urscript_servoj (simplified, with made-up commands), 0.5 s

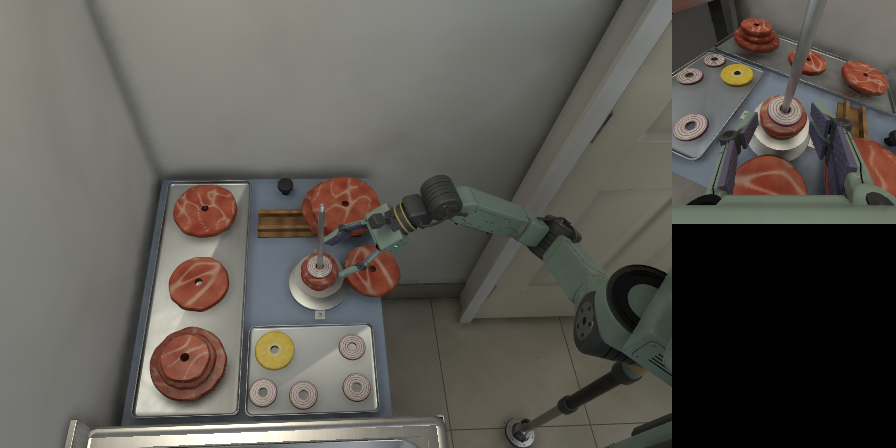R joints 62 54 -71 127 -107 69 -16, 717 144 114, 44 70 -57, 89 -44 15, 66. Torso joints 607. Base. Camera 388 591 1089, 33 -43 -84, -75 -66 4
servoj([1.0844, 0.9444, -1.2467, 2.2195, -1.8713, 1.2009, -0.2727])
rq_move(115)
set_torso([0.607])
set_base([0.000, 0.000, 0.0000])

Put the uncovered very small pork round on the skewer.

servoj([0.9373, 1.0693, -1.2077, 2.3765, -1.9255, 1.3372, 0.1583])
rq_move(18)
set_base([0.000, 0.000, 0.0004])
